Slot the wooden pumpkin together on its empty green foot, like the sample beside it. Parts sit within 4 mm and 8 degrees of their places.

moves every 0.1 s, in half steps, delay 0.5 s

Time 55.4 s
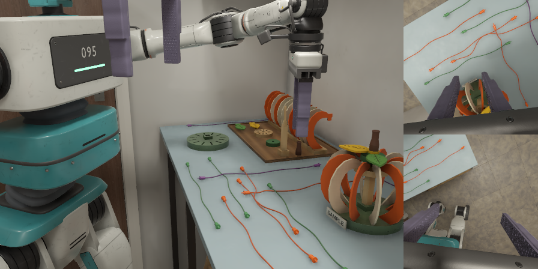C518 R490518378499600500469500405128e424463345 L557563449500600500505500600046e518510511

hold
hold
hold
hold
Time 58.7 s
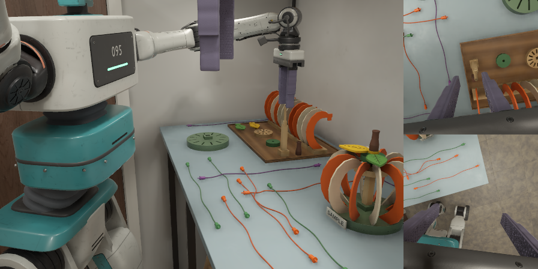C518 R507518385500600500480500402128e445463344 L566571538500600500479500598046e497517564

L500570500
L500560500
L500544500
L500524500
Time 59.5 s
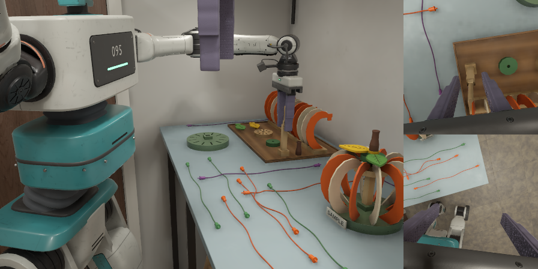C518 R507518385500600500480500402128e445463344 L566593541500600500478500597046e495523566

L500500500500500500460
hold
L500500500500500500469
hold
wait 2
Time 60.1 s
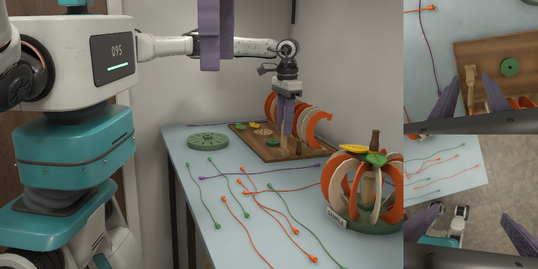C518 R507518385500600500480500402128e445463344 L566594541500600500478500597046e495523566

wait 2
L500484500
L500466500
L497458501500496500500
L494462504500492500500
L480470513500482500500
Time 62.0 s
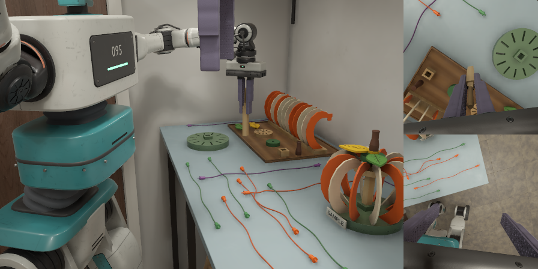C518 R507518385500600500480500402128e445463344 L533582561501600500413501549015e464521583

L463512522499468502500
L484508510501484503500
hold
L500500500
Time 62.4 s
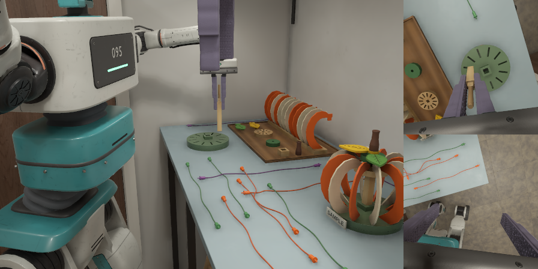C518 R507518385500600500480500402128e445464345 L511581573501600500400501498015e440522585

hold
hold
L498504499
L496508500498500499500
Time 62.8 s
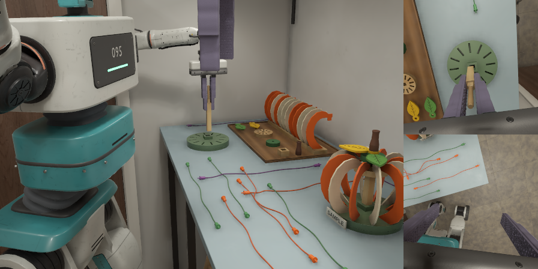C518 R507518385500600500480500402128e445464345 L504582577500600500403500478015e430522584

L496510500
L496510500499502497500
L496510500
L497510501500500500500
L500510500
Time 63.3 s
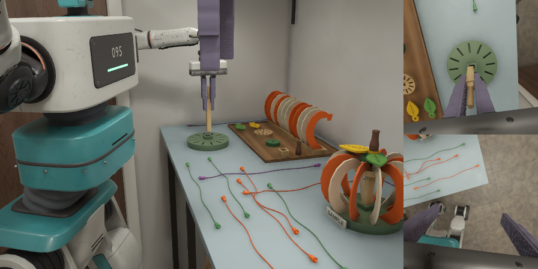C518 R507518385500600500480500402128e445464345 L503583577500600500402500478015e429522584

L500512500
L500512500
L500512500
L500512500
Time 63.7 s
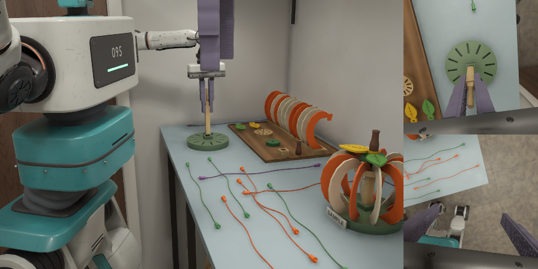C518 R507518385500600500480500402128e445464345 L503585577501600499402501479015e427522584

L500510500
L500510500
L500512500
L500512500
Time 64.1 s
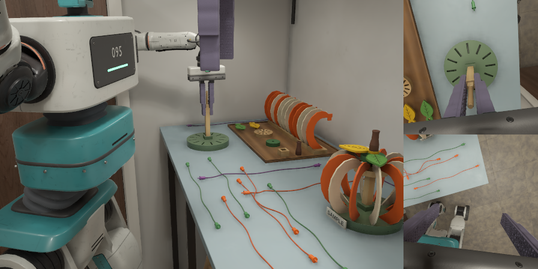C518 R507518385500600500480500402128e445464345 L503588578501600499402500478015e427522584

L500510500
L500510500
Re500498500 L500512500e502508501
L500508500
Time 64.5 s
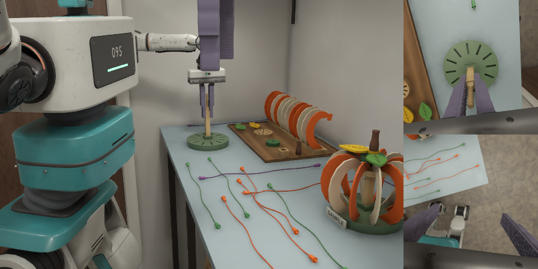C518 R507518385500600500480500402128e445464345 L503590578501600499402500478015e427522584

hold
hold
L500500500500500500517
hold
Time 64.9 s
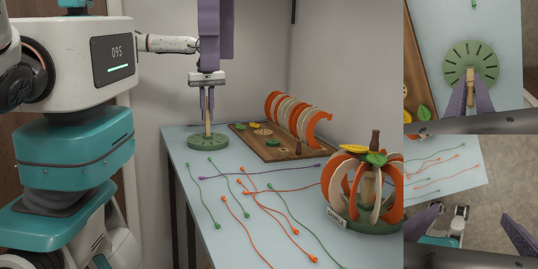C518 R507518385500600500480500402128e445464345 L503593578501600499402500478015e427521584

hold
hold
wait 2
L501496498
L502482496500498500500
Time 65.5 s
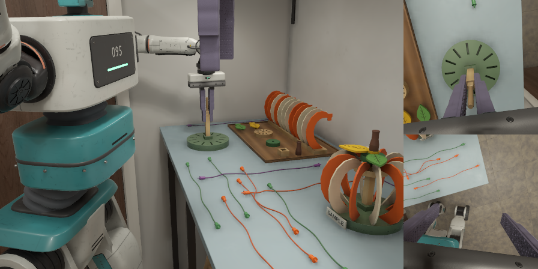C518 R507518385500600500480500402128e445463345 L503593578501600499402500478023e427522584

L504472493500492500500
L507478481498484499500
L514490471496478498500
L523498471498474499500
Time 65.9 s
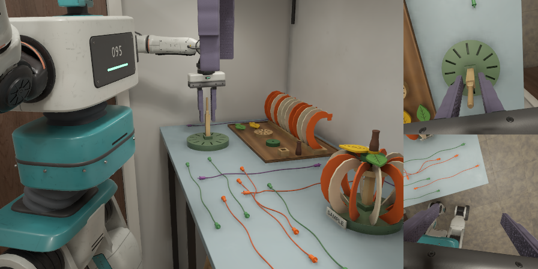C518 R507518385500600500480500402128e445463345 L503593578501600499402500478032e427522584

L538506485499468497540
L564512509498460495540
L586518533497452492540
L600522551495444491540
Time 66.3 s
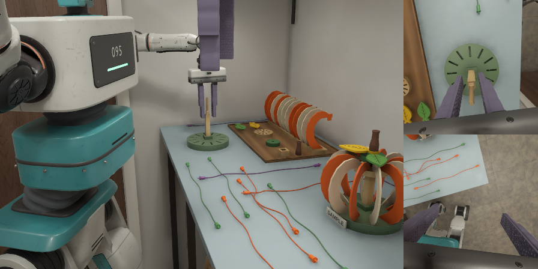C518 R507518385500600500480500402128e445463345 L504589574501600498405501468032e429522584

L608524562495442491540
L610524567495440491533
L610524567494442490500
L606524565494446490500
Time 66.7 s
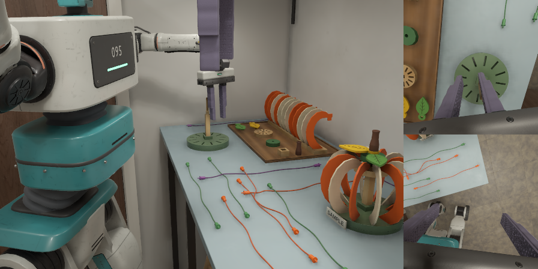C518 R507518385500600500480500402128e445463345 L515590574504600498416503446032e436522585

L595522557495452493500
L568522542496462494500
L543518526498474495500e540500486
L518508513e516498494
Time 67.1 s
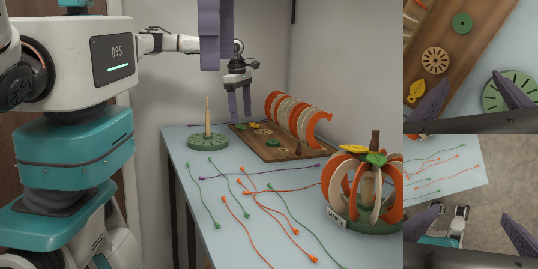C518 R507518385500600500480500402128e445463345 L538596586511599497448503415090e454521585

Le504496502
hold
L500500500
hold
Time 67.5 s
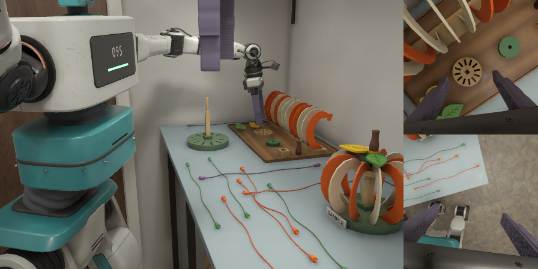C518 R507518385500600500480500402128e445463344 L556601596516599496478500403090e472523580

hold
L502516501
L504532500
L507542499
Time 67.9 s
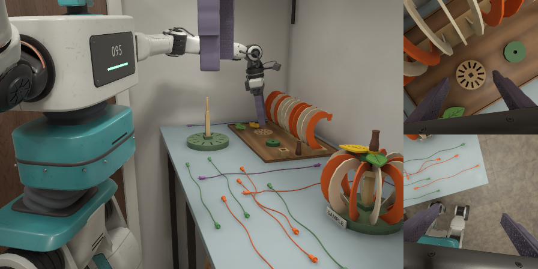C518 R507518385500600500480500402128e445463344 L557601597517598497480500402090e474522579

L508542497
L507538499
L504530500
L503516499
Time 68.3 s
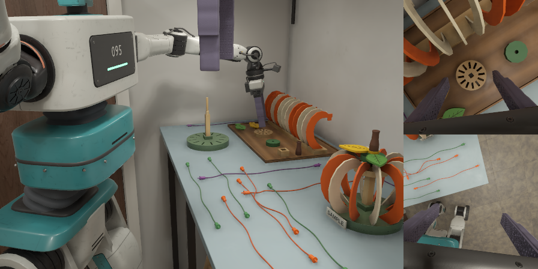C518 R507518385500600500480500402128e445463344 L557603598517598497480500402090e475523579

hold
hold
L500500500500500500460
L500500500500500500460
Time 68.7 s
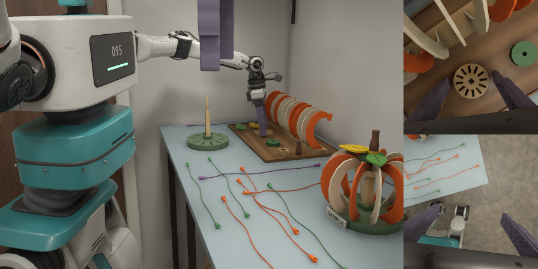C518 R507518385500600500480500402128e445463344 L559612597517598497480500402090e478525577

L500500500500500500460
hold
L500500500500500500460
L500500500500500500490
L500500500500500500490
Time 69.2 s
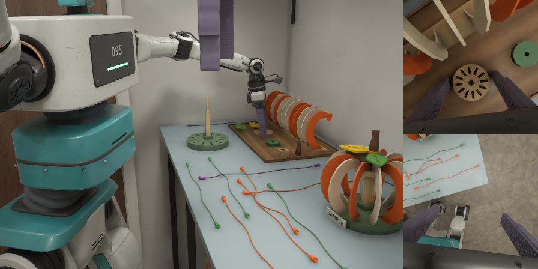C518 R507518385500600500480500402128e445463344 L559613597517598497480500402090e479525577

L500500500500500500490
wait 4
L500482500
L495460497
L473442491
L449432482500502500500
L433426474498504499500
